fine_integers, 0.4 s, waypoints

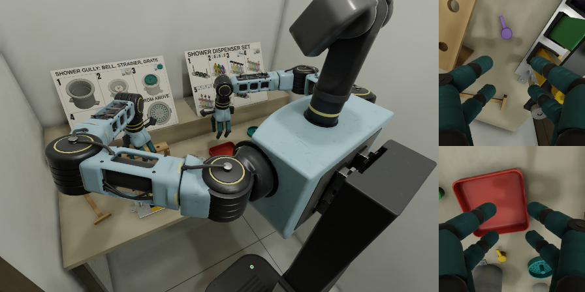R 494 -123 131, 0 0 -100, 94 -33 0, 31, tips 18 -24 131, 19 24 131, -19 24 131, -19 -24 131. L 510 232 166, -1 0 -100, -95 -32 1, 39, tips 19 27 131, 19 -28 131, -19 -27 131, -19 27 131. Base. Camera -116 428 778, 55 -50 -66, -63 -77 6
49380,-12288,13070,25648,18143,-53,3104,1828,-2363,13115,1857,2361,13119,-1857,2393,13085,-1857,-2364,13114,51015,23160,16590,25505,-18243,-96,3862,1865,2715,13105,1857,-2767,13133,-1857,-2709,13118,-1857,2726,13098,0,0,0

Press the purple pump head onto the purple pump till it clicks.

49371,-12269,13072,25651,18146,-49,3131,1832,-2384,13120,1857,2371,13113,-1857,2343,13111,-1857,-2400,13122,51652,23072,14509,27859,-14381,30,3845,1869,2703,13104,1857,-2820,13096,-1857,-2700,13124,-1857,2772,13061,-18,-2,0
